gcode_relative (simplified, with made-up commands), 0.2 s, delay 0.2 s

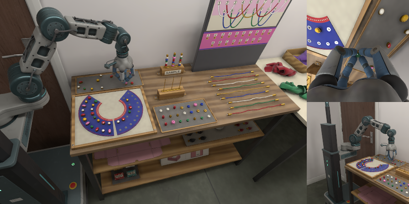R 211 -586 63, 1 -1 -100, 95 -30 1, 15, tips 0 -16 157, 17 0 158, 0 18 157, -16 0 157. Base. Camera -612 -480 787, 63 -23 -74, -26 -96 7

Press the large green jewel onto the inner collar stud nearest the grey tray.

G91 G1 X-35.1 Y6.8 Z-2.2 A0.0 B0.0 C1.2 S11.6
